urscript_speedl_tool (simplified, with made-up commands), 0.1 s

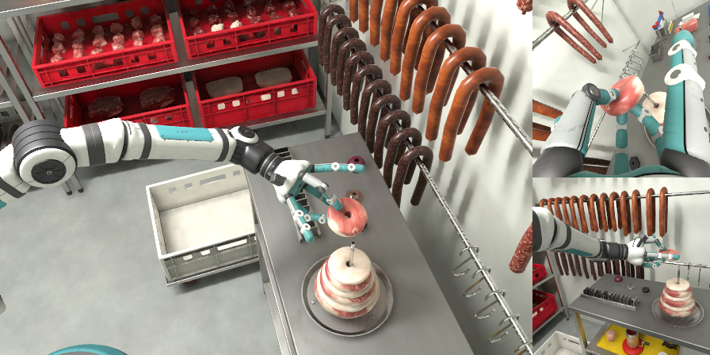R 91 876 639, 79 22 -57, -13 97 20, 22, tips 0 -18 146, 100 -33 140, 10 16 146, -10 16 145, -99 -32 140. Base. Camera 1163, -5 77 64, 100 6 0

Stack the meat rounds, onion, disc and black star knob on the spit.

speedl(in_tool([0.070, 0.015, 0.100, 0.34, 0.06, -0.19]), a=5)
rq_move(244)
set_thumb([0.000, 0.000, 0.000])
set_index([0.000, 0.000, 0.000])
set_middle([0.000, 0.000, 0.000])
set_ring([0.000, 0.000, 0.000])
set_little([0.000, 0.000, 0.000])
set_base([0.000, 0.000, 0.00])
